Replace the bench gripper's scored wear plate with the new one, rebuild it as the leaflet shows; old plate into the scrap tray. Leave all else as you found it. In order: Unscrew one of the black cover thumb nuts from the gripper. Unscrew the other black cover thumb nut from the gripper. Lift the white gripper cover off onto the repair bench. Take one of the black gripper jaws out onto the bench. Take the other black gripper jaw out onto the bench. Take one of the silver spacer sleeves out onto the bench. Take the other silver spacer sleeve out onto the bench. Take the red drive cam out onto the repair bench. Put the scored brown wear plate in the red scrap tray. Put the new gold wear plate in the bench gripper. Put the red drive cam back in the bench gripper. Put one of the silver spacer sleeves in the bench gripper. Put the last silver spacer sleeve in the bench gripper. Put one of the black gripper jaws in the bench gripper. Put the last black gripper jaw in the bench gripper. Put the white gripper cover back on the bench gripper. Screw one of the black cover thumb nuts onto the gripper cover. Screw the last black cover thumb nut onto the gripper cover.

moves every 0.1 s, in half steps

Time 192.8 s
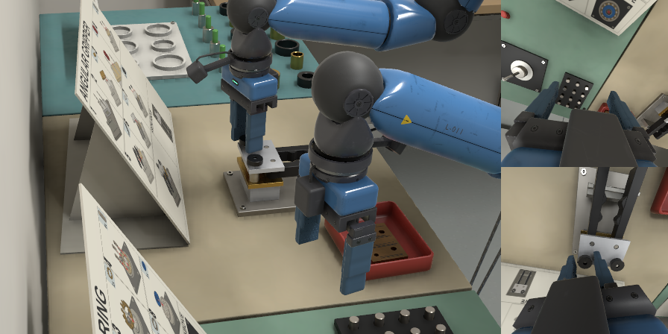C531 R504670551500600500559500419035e581617571 L528652450500600500455500589094e603617467

R500496500500392500500
R500498500500390500500
R500500500500390500500
R500500500500388500500
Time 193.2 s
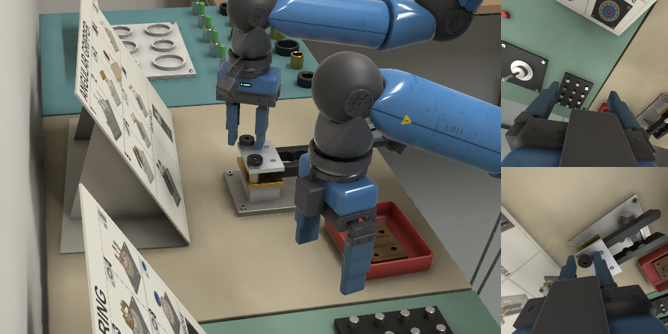C531 R504670551500600500598500480035e581617571 L528652450500600500455500589094e603617467

R500500500500388500500
R500500500500390500500
R502500500500390500500
R502500500500390500500
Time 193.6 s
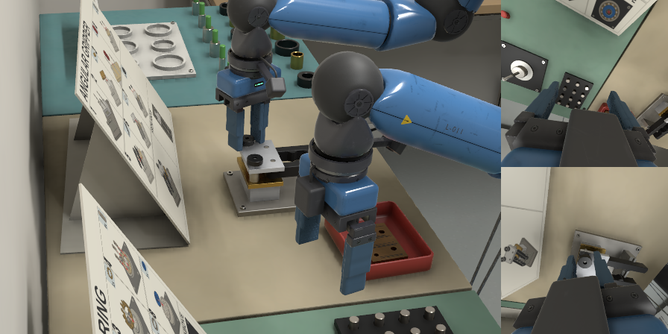C531 R504670551500600500573500569035e581617571 L528652450500600500455500589094e603617467

R500500500500390498500
R500498500500388498500
R500498500500388500500
R500500500500390500500
